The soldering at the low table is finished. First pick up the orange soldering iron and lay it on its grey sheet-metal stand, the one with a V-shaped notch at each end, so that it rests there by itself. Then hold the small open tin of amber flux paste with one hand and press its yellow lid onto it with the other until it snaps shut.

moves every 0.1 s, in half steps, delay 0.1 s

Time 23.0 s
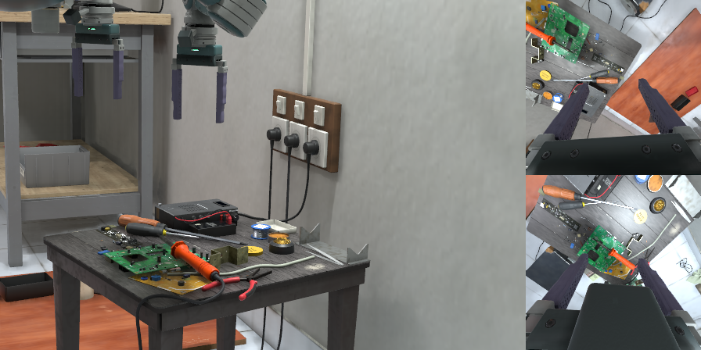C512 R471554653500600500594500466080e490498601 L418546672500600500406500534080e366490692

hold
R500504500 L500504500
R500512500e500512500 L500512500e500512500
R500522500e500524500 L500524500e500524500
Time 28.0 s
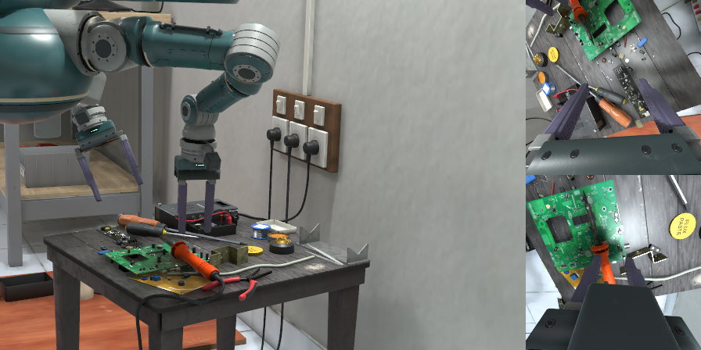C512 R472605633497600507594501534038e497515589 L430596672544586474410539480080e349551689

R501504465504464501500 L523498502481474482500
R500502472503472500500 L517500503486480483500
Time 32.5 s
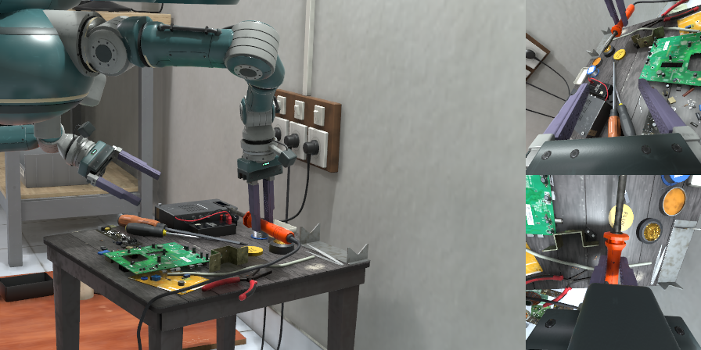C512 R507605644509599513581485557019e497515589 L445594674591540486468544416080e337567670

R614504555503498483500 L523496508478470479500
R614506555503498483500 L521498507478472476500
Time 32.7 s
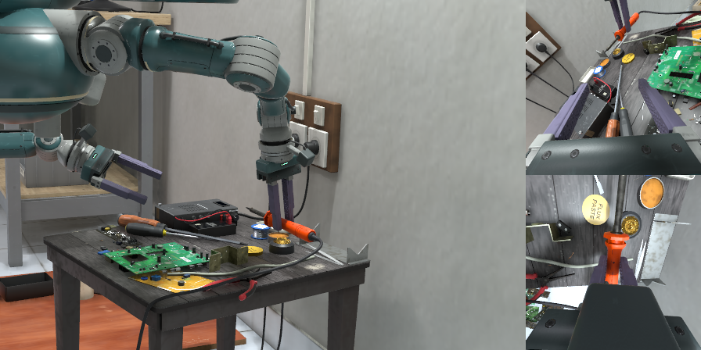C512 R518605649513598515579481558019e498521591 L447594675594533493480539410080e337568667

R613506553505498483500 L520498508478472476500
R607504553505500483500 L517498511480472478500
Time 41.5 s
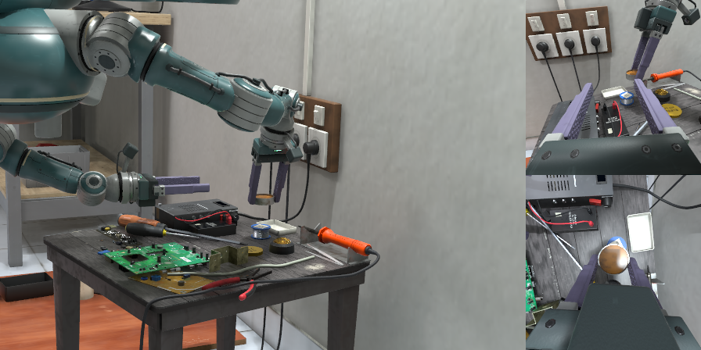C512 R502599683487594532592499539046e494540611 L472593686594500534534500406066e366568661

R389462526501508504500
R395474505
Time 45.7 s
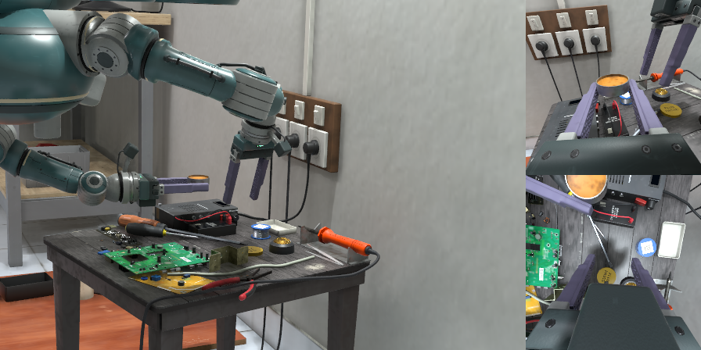C512 R493599670480595524577500563058e497534601 L473593686594501534534500406046e366568661

R533544443497472497500
R523532459497480497500
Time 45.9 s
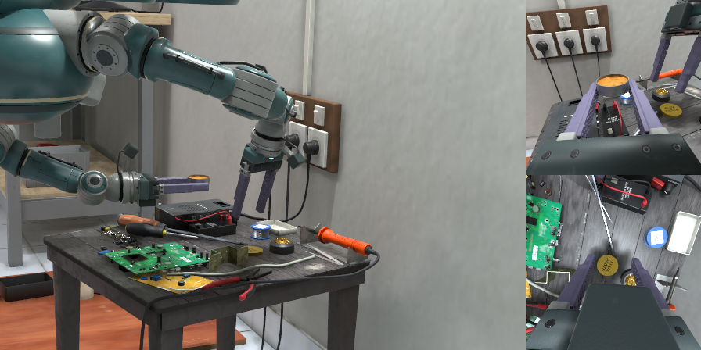C512 R497604663479596520569500572058e497533599 L473593686594501534534500406046e366568661

R512516479
R504506493499496499500
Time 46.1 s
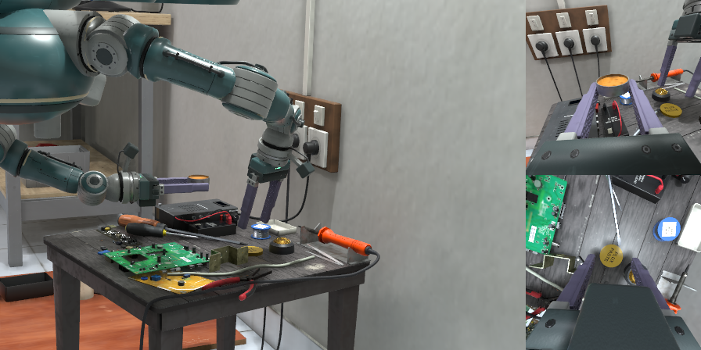C512 R500608658478596518564500577058e496533598 L473593686594501534534500406046e366568661

hold
hold
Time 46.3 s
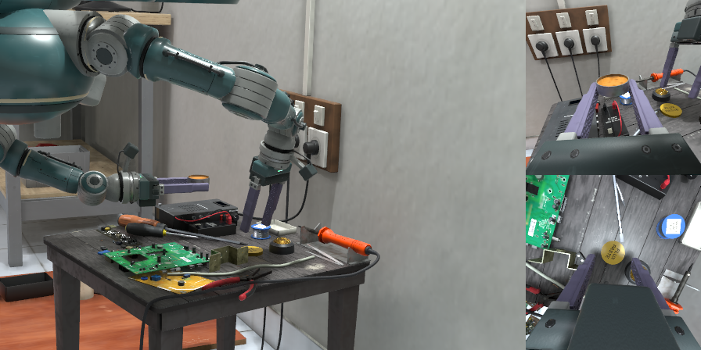C512 R501609657478596517562500578058e496533597 L473593686594501534534500406046e366568661

hold
R494522506
R490546510501500499500
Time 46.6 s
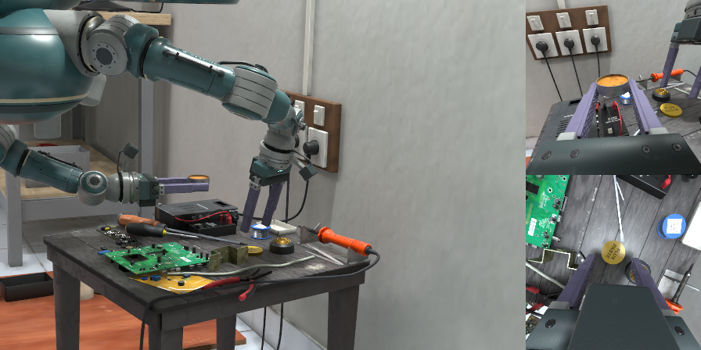C512 R500609657478596517562500578058e496533598 L473593686594501534534500406046e366568661

R487554510
R489548509
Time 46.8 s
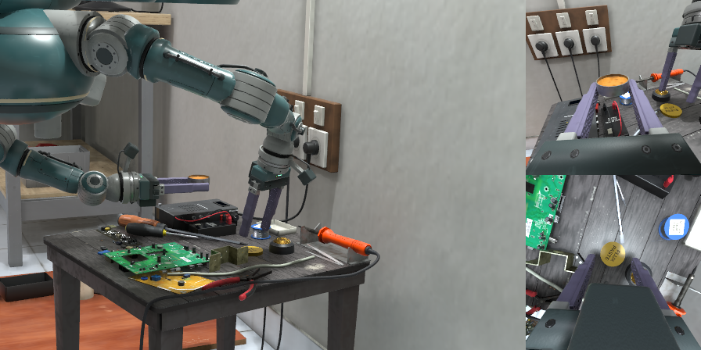C512 R500613658478596517562500578058e496536599 L473593686594501534534500406046e366568661

R492538506
R493532504
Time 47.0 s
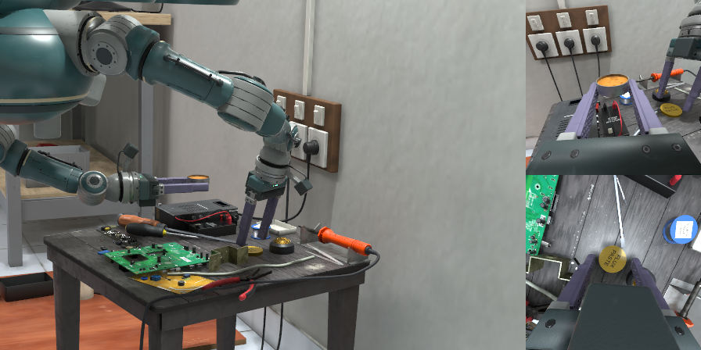C512 R499618659478596517562500578058e495539600 L472593686594501534534500406046e366568661

R497518503
R499508501
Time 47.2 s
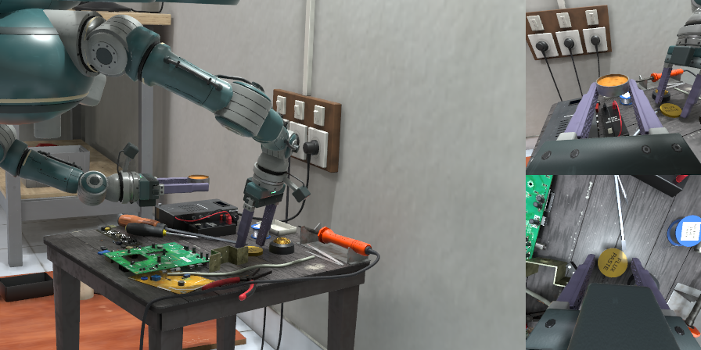C512 R498621660478596517562500578058e494541601 L473593686594501534534500406046e366568661

hold
R500500500500500500460
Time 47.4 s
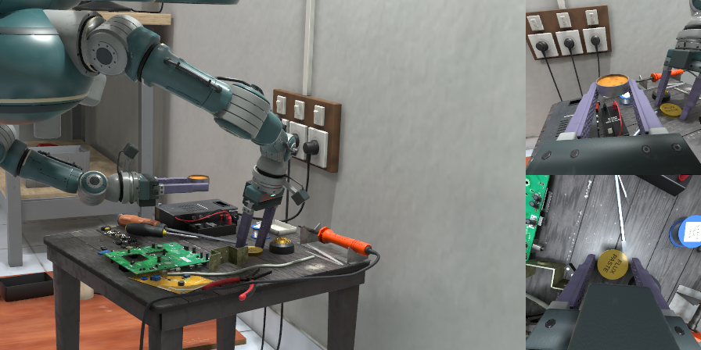C512 R498622660479596517562500578058e494542601 L473593686594501534534500406046e366568661

R500500500500500500460
R500500500500500500460
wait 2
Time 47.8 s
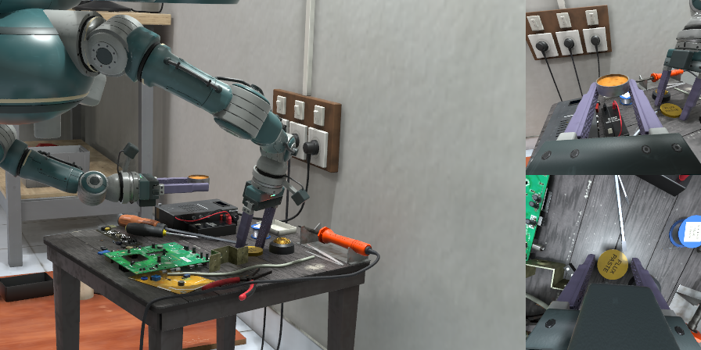C512 R498622660479596517562500578057e493542601 L473593686594501534534500406046e366568661

R500500500500500500460
R501500501500500500490
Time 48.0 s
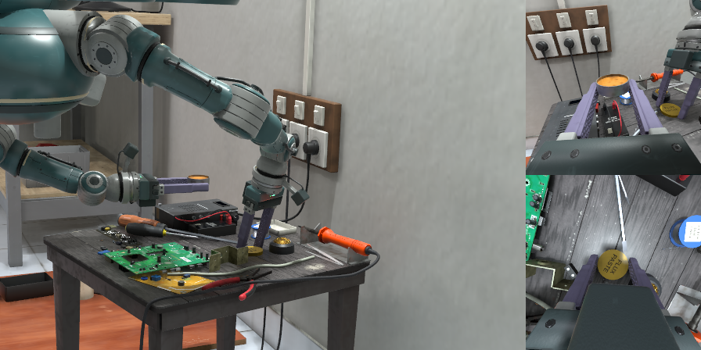C512 R498622660479596517562500578049e494542601 L473593686594501534534500406046e366568661

R500500500500500500490
R500500500500500500490
hold
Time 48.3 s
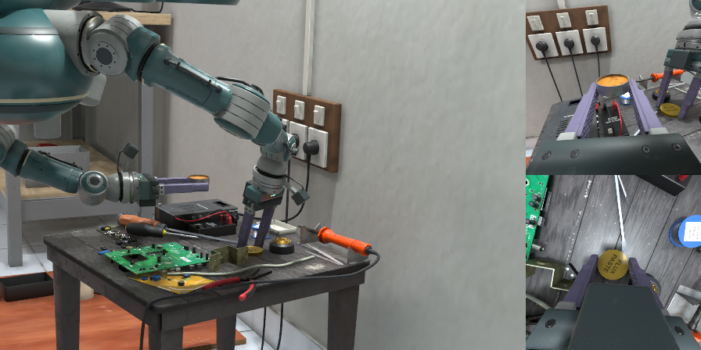C512 R498622660479596517562500578049e493542601 L473593686594501534534500406046e366568661

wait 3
R500476500
R499450501
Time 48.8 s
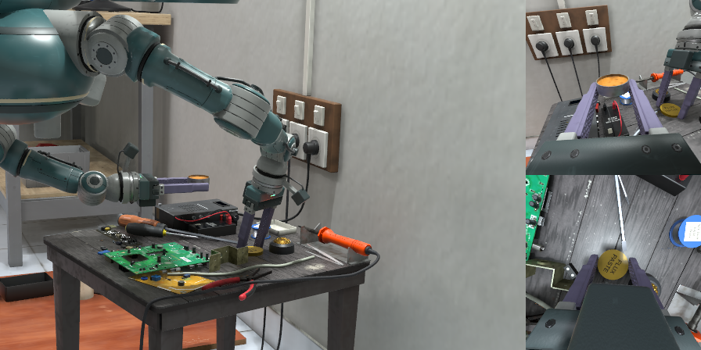C512 R498622660479596517562500578049e493542601 L473593686594501534534500406046e366568661

R490422510500508500500
R479410522500516500500
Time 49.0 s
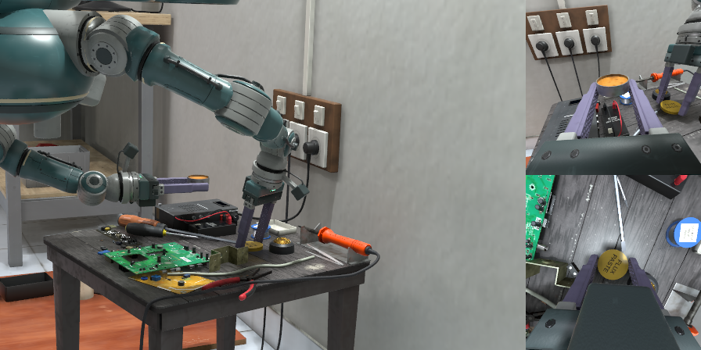C512 R497618660479596517562499578049e495539600 L472593686594501534534500406046e366568661

R465406533500526500500
R455410540500532503500
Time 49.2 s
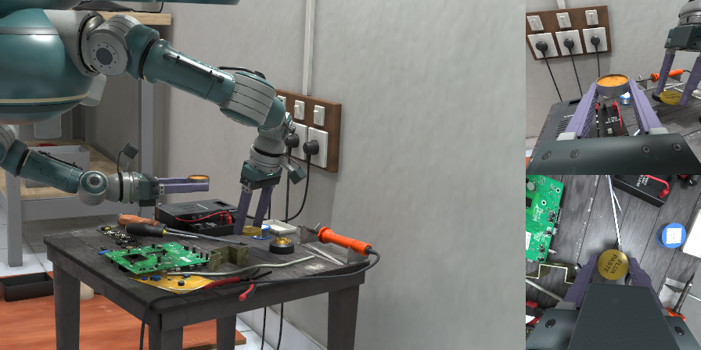C512 R496609662480596519566499575049e496535599 L473593686594501534534500406046e366568661

R451412545500538503500
R450414546500538503500
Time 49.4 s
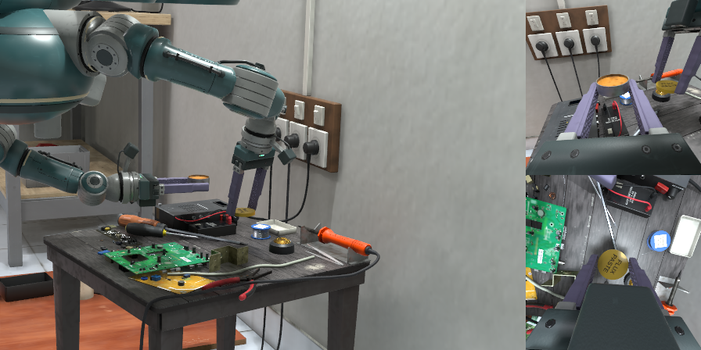C512 R492600665482596521573499568049e497533599 L473593686594501534534500406046e366568661

R446420550500538503500
R440430556501536501500
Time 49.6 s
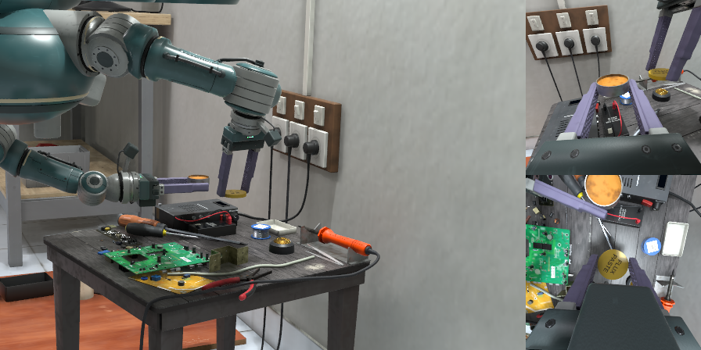C512 R487592670485596523582499558049e497532601 L473593686594501534534500406046e366568661

R432452565501530501500
R428472566501524501500
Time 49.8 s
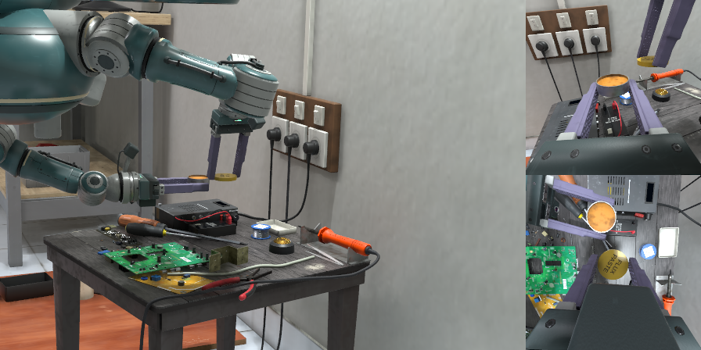C512 R482584675487596525588500547049e497534606 L473593686594501534534500406046e366568661

R439488555500518503500
R454494539500512500500
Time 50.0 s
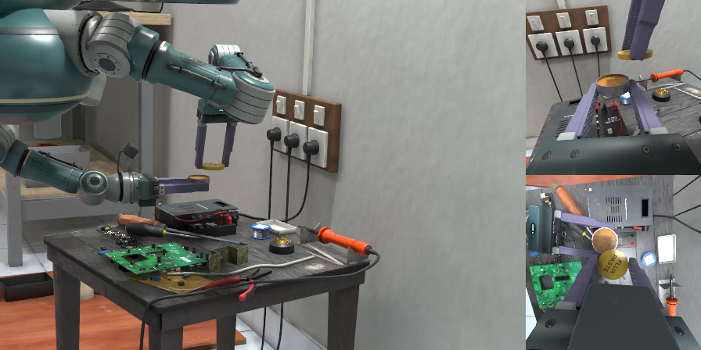C512 R475581681489596526592500540049e495538614 L473593686594501534534500406046e366568661

R478498520500506500500
R490500507
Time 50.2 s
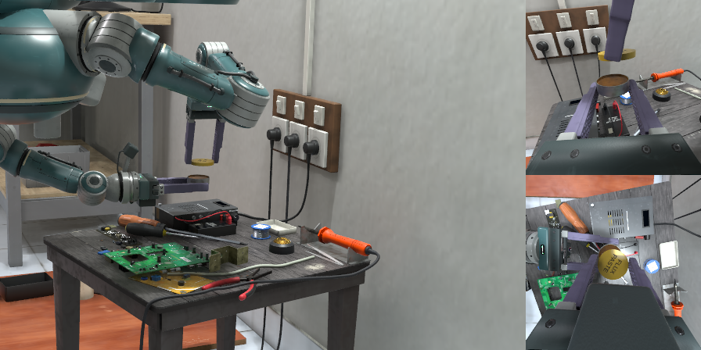C512 R470581686490596526594500535049e493540620 L472593686594501534534500406046e366568661

hold
hold
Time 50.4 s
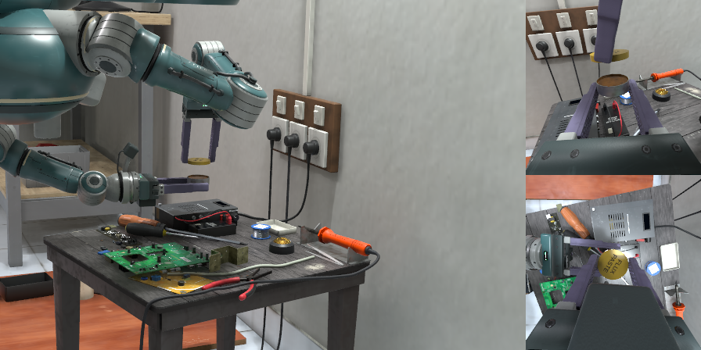C512 R469580687491596526594500535049e492540621 L473593686594501534534500406046e366568661

hold
R501518499
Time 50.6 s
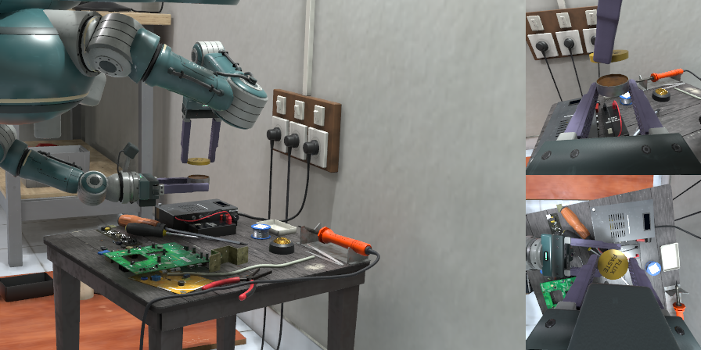C512 R468581687490596526594500535049e492540621 L473593686594501534534500406046e366568661

R503532497
R503538497
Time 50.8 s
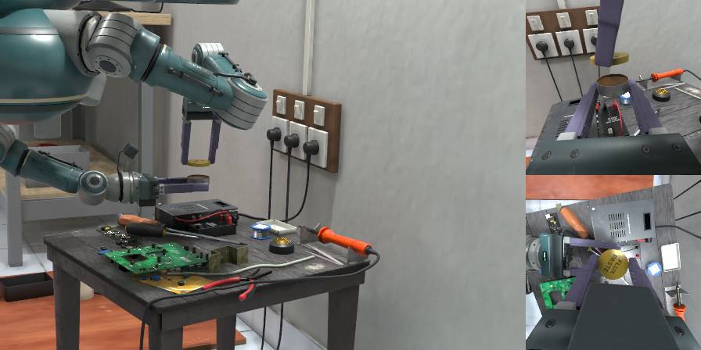C512 R469582687490596526594500535049e492540621 L473593686594501534534500406046e366568661

R501530499
R500524500
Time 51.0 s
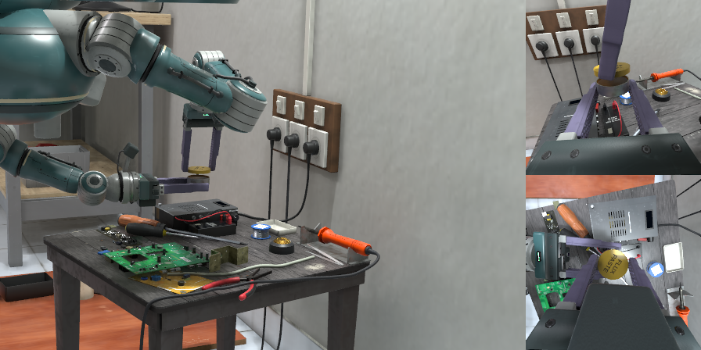C512 R469586686490596526594500535049e492542620 L473593686594501534534500406046e366568661

R499518501
R499518501
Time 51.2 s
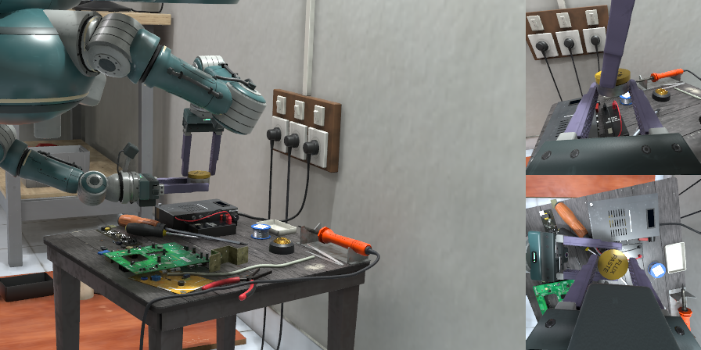C512 R469588686490596526594500535049e492542619 L473593686594501534534500406046e366568661

R500518500
R500520500
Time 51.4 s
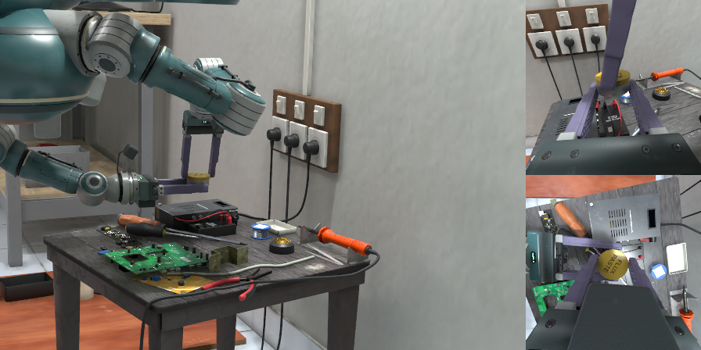C512 R469589687490596527594500535049e491543619 L472594686594501534534500406046e366568661

R501518501
R500516500
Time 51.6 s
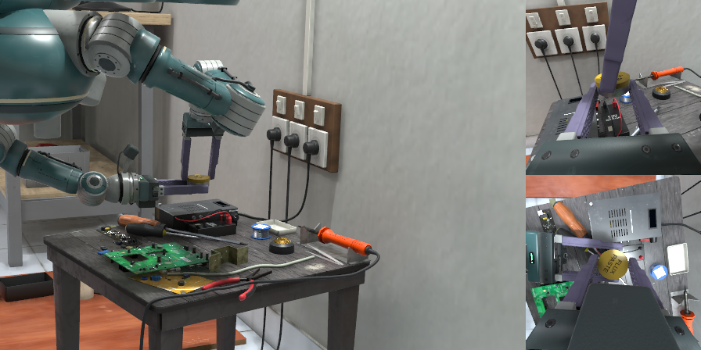C512 R469590687490596527594500535049e491543619 L472594686594502534534500406046e366568661

hold
R501512499500502500500
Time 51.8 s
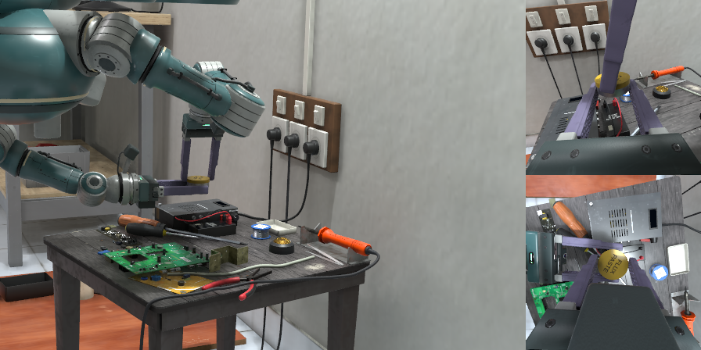C512 R468591687490596527594500535049e491544619 L472595686594502534534500406046e367568661

hold
hold
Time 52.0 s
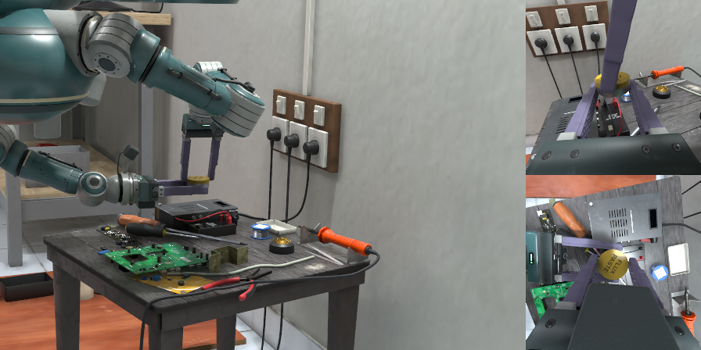C512 R468591687490596527594500535049e491544619 L472595686594502534534500406046e367568661

hold
R503502500
R503492497
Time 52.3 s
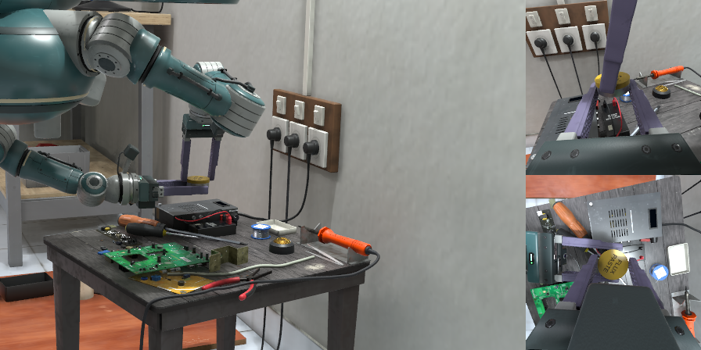C512 R468591687490596527594500534049e491544618 L472595686594503534534500406046e366568661

R503490497
R501492499
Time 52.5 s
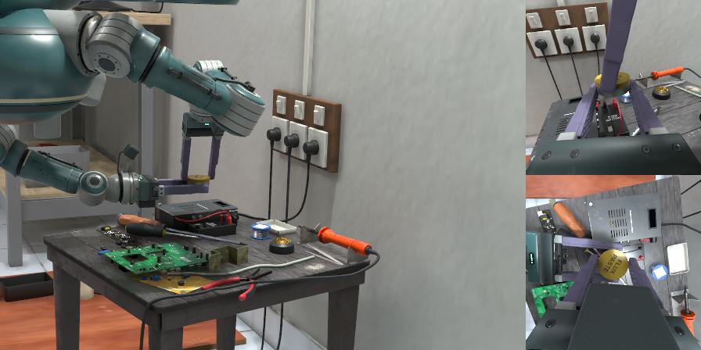C512 R469590687490596527594500534049e491543618 L473594686594502534534500406046e367568661

hold
hold
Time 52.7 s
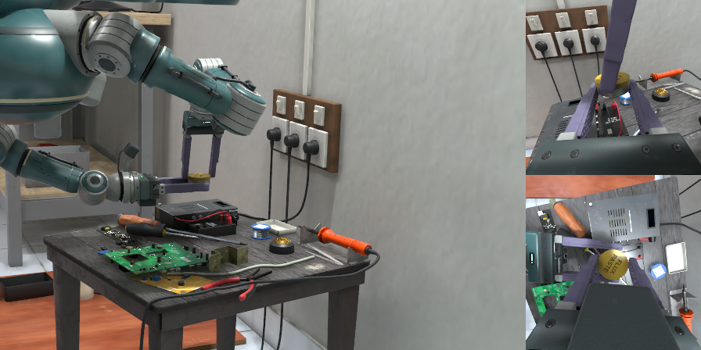C512 R469589686490596527594500534049e492543619 L473593686594501534534500406046e366568661

hold
L499502501500500500520
hold
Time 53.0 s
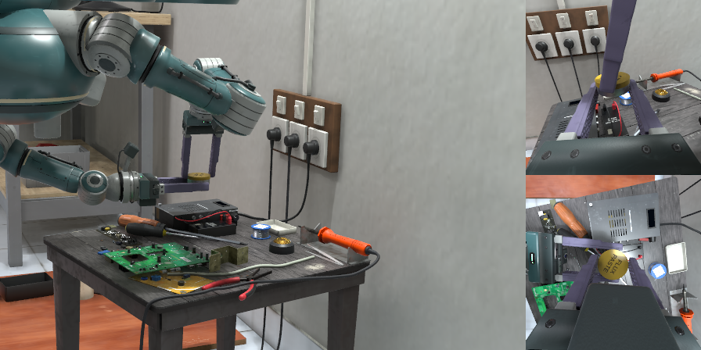C512 R469589686490596527594500534049e492543619 L473593686594501534534500406046e366568661

hold
hold
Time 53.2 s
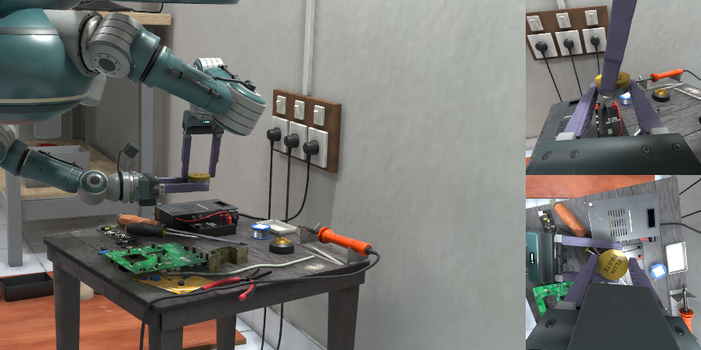C512 R469589686490596527594500534049e492543619 L473593686594501534534500406052e366568661

hold
hold
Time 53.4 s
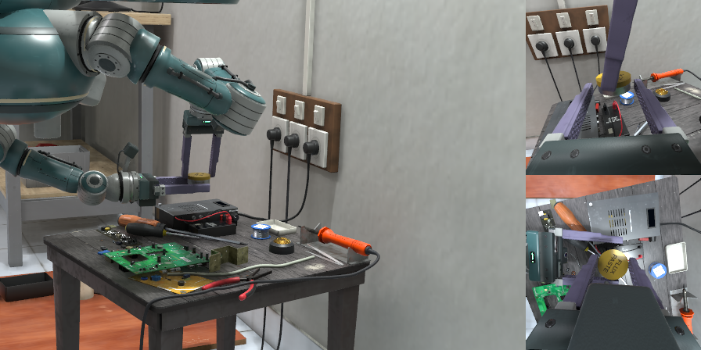C512 R469589686490596527594500534049e492543619 L473593686594501534534500406066e366568661

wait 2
R523498508 L483496492
R548498513500502500500 L464492485
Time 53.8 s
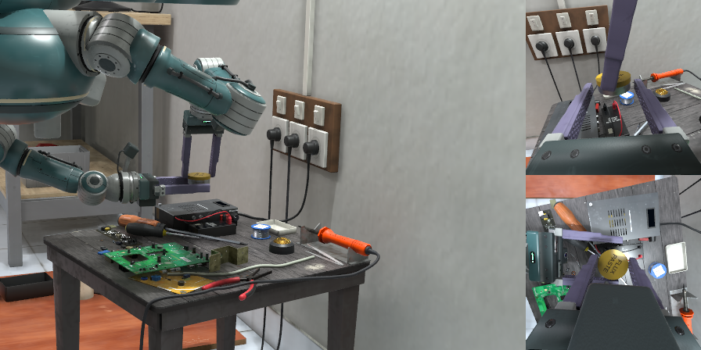C512 R469589686490596527594500534049e492543619 L473593686594501534534500406066e366568661

R571506496500512500500 L446488481
R579518468500522500500 L443484481e432518484
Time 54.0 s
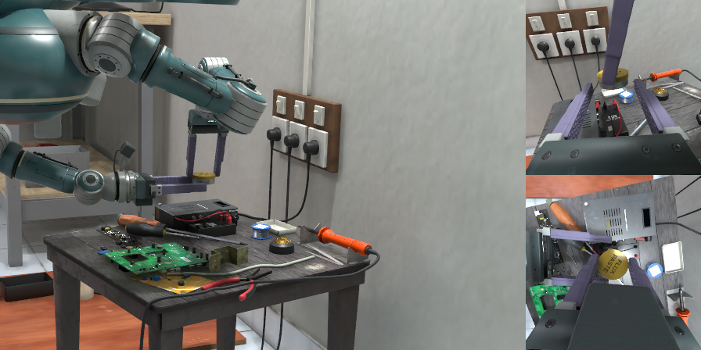C512 R473588688490596527594500534049e492542619 L470592685594501534534500406066e362570660

R574528438499532499500 L449484481e439514485
R564532423499538499500 L460488481
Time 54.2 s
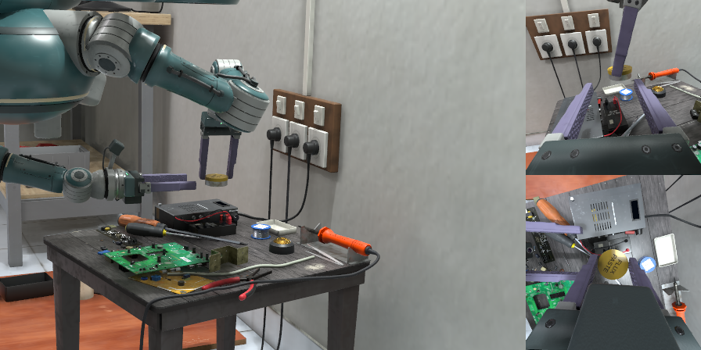C512 R480590686491596527596501528049e493541614 L464591683594501534534500406066e355572658

R555534414499540499500 L477492489
R552536414499540499500 L490496496
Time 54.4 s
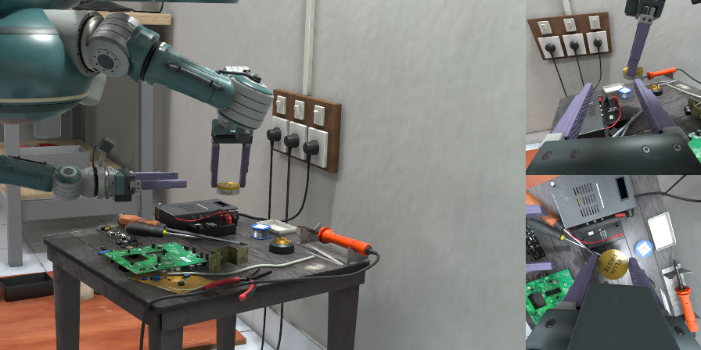C512 R487593678495596528599500515049e495538606 L460590681594501534534500406066e350573657

R551542416499538499500
R547550423497536500500
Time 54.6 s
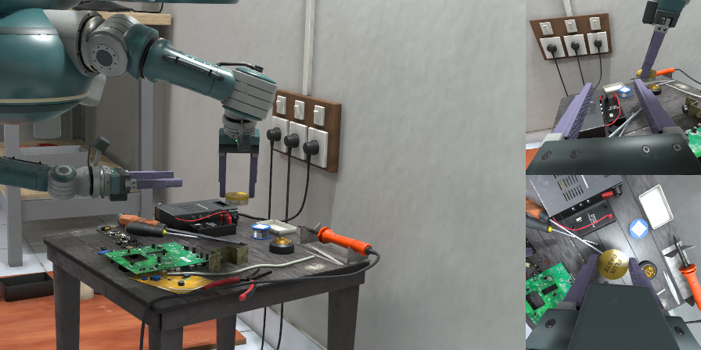C512 R492597670500596528600500502049e497533598 L458589681594501534534500406066e349573656

R533568443499526501500
R518582467500516500500
